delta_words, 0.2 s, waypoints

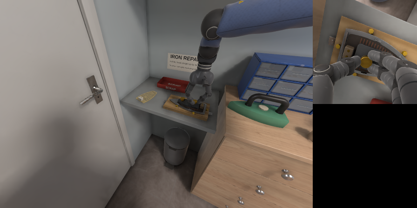R 219 373 511, 0 100 -1, -99 1 16, 13, tips 0 -19 176, 15 16 177, -15 17 177. Base. Camera 1301, 0 62 79, 100 0 0

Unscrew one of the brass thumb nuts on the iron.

R left 1 up 1 away 4 ccw 25 close 13t500520491i500488495m500485494 B500500500
